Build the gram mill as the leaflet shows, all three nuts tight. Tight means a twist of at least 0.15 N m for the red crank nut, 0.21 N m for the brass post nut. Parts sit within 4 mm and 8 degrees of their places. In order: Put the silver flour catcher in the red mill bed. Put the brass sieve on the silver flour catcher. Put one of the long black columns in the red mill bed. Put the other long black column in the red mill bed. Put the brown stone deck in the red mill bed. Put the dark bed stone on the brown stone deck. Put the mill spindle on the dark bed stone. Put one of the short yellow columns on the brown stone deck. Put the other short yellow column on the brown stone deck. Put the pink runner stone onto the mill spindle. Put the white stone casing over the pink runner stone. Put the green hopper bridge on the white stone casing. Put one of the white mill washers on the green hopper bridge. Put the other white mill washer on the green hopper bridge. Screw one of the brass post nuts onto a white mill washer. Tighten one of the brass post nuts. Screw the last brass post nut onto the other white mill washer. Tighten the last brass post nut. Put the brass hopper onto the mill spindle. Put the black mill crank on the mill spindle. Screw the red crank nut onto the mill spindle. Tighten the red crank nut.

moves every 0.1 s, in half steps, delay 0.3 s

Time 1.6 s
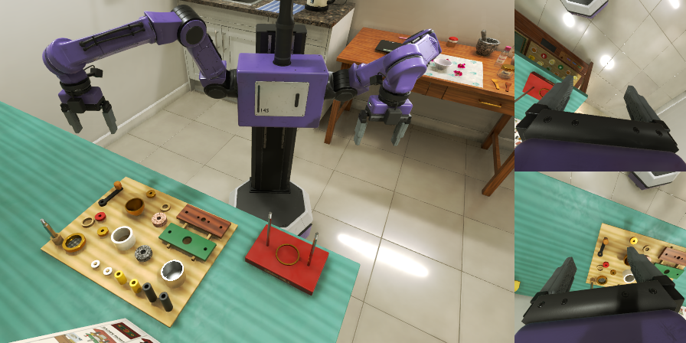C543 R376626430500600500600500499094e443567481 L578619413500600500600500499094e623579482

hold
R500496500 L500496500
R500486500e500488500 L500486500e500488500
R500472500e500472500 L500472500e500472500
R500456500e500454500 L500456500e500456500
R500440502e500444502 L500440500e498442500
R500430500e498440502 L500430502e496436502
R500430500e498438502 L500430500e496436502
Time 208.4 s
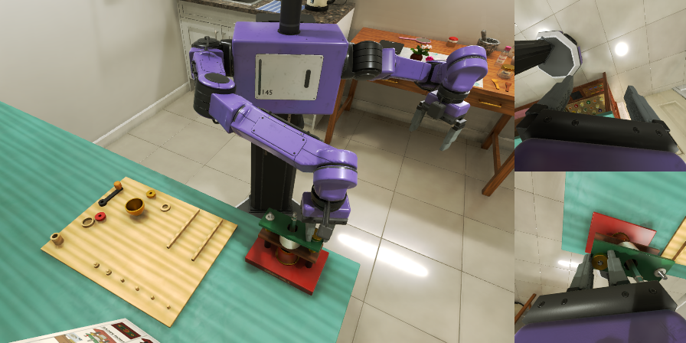C543 R532642351500600500403500526028e470580407 L621622423500600500550500413094e650606492

R500500502500666500500e506474508
R500500502500666500500
R500500502500666500500
R500500502500666500500
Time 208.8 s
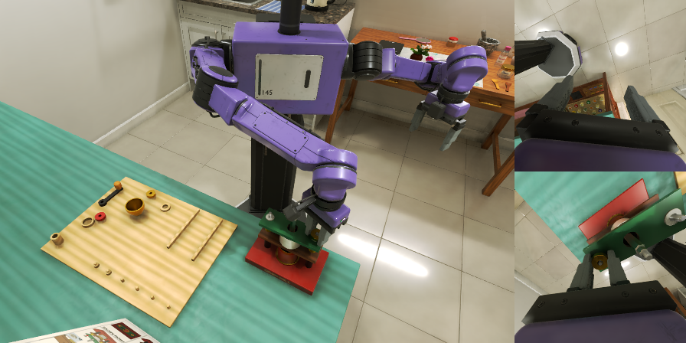C543 R532642351500600500455500590028e471576408 L621623423500600500550500413094e650606492

R500500502500666498500e510474508
R500500502500662500500
R500500502500640500500
R500500502500614500500
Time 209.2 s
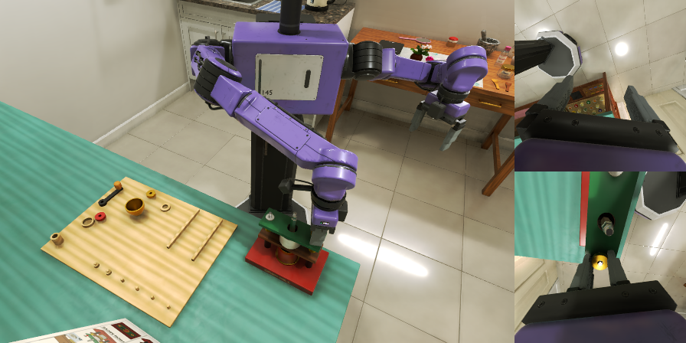C543 R532643351500600500537500593028e473572410 L621623423500600500550500413094e650606492

R500500502500590500500
R500500502500578500500
R500500502500574500500
R500500502500572500500
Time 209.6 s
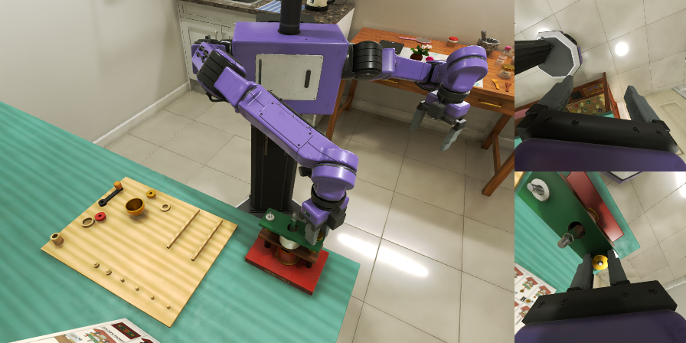C543 R532643351500600500589500546028e475569411 L621623423500600500550500413094e650606492

R500500502500570500500e506494504
R500500502500570500500
R500500502500570500500
R500500502500570500500
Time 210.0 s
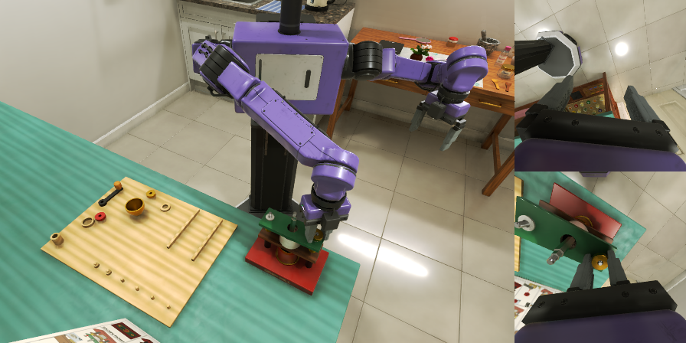C543 R532643351500600500600500509028e477568412 L621623423500600500550500413094e650606492

R500500500500558500500
R500500500500546500500
R500500500500534500500
R500500500500494500500
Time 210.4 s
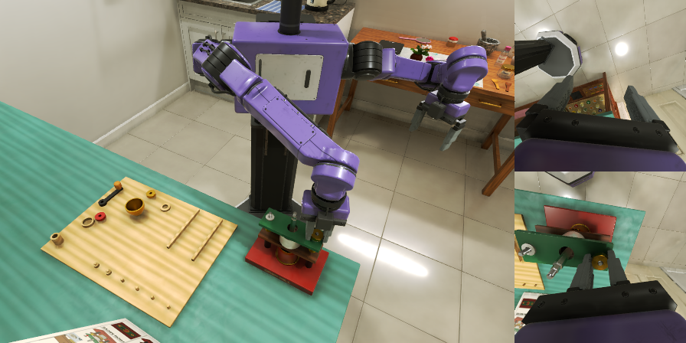C543 R532643351500600500597500475029e478567412 L621623423500600500550500413094e650606492

hold
hold
hold
hold
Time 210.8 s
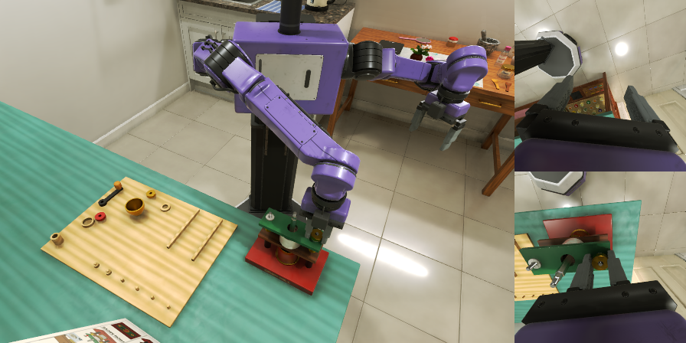C543 R532643351500600500593500462029e479566413 L621623423500600500550500413094e650606492

R500500500500498500512
R500500500500498500500
hold
hold
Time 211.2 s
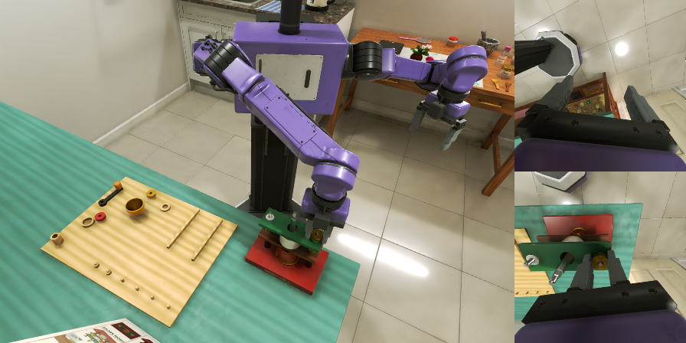C543 R532643351500600500595500467029e479567413 L621623423500600500550500413094e650606492

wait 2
R498474500
R498448500
R498408500
R494386504
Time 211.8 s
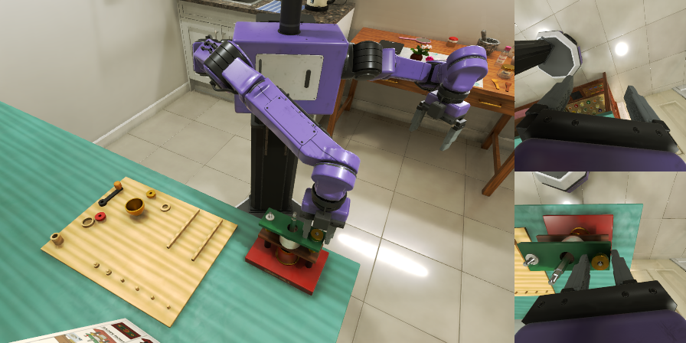C543 R532643351500600500595500468040e479567413 L621623423500600500550500413094e650606492

R468388517500494500500e458434519
R435408533500486500500
R401450548500480500500
R377484561502474500512
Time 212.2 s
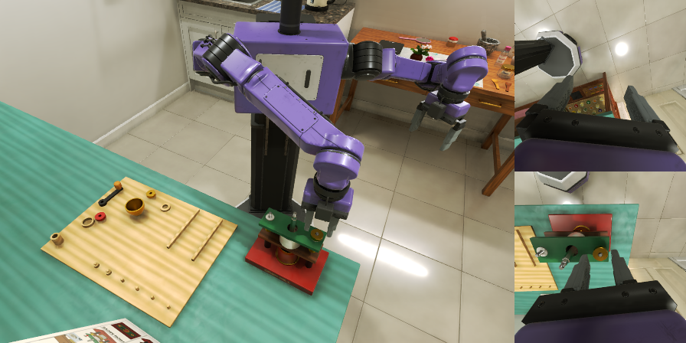C543 R531630351500600499595500468040e477560415 L621623423500600500550500413094e650606492

R367514567502474500500e363438531
R364532571502472500500e361456533
R366544571502472500500e363472535
R366550569502472500500e369484537
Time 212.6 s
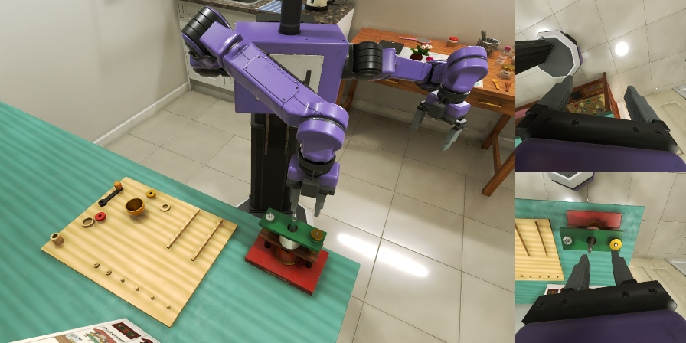C543 R521622356500600499597500476040e465550418 L621623423500600500550500413094e650606492

R366552569502472500500e373494541
R366552569502472500500e377502545
R366554569502472502500e377512551
R366554569502472502500
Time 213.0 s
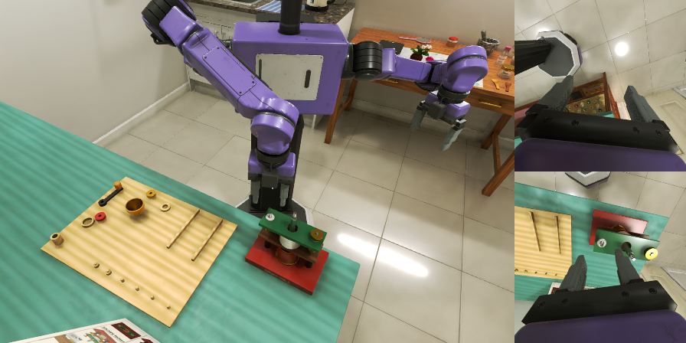C543 R501627366500600499599500489052e445544423 L621623423500600500550500413094e650606492

R366554569502472502500
R366556569502472502500
R366554569500472500500e384544575
R366556569500472500500e384554583
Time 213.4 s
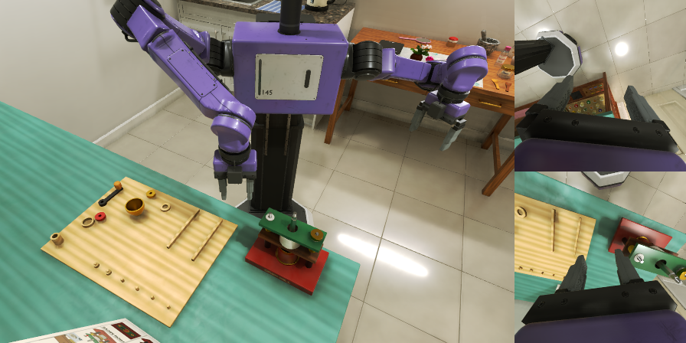C543 R478635377500600499600500505052e422545432 L621623423500600500550500413094e650606492

R366554569502472500500e386568593
R366556569502472502500e392578600
R368554569502472502500e398594612
R373554567502474502500
